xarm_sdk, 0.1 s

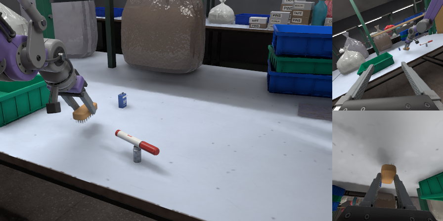R 524 -539 64, 56 -33 -76, 50 86 -1, 35. L 395 24 218, 56 -83 -9, -81 -51 -29, 80. Camera -337 -491 389, 89 -29 -36, -31 -95 1
right.set_servo_cartesian([523.6, -538.8, 64.4, -179.6, 40.8, 150.0])
right.set_gripper_position(376)
left.set_servo_cartesian([394.9, 24.0, 218.0, -107.2, -72.5, -129.5])
left.set_gripper_position(850)

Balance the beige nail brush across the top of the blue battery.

right.set_servo_cartesian([548.8, -551.1, 90.2, -179.7, 41.0, 150.0])
right.set_gripper_position(325)
left.set_servo_cartesian([394.9, 23.9, 217.9, -107.3, -72.5, -129.4])
